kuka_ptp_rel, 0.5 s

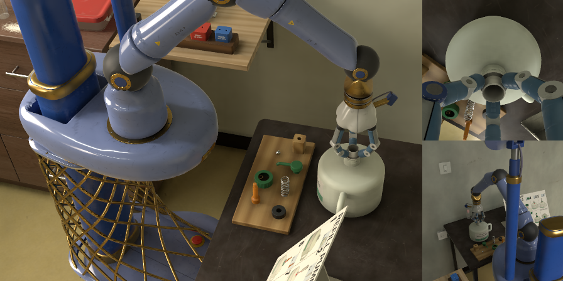R joints -19 39 1 91 -1 50 84, 542 172 159, 0 0 -100, 44 -90 0, 25, tips 0 -19 147, 18 10 146, -18 11 146. Torso joints 504. Base. Camera 932 -885 1328, -42 56 -71, 85 53 -9

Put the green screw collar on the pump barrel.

PTP_REL {A1 -0.15, A2 -1.82, A3 -0.24, A4 0.22, A5 0.28, A6 1.11, A7 0.75}
GRIP(55.8)
SET_thumb({thumb_x 0.0, thumb_y -19.4, thumb_z 0.5})
SET_index({index_x 15.5, index_y 9.9, index_z 0.5})
SET_middle({middle_x -15.6, middle_y 7.8, middle_z 0.3})
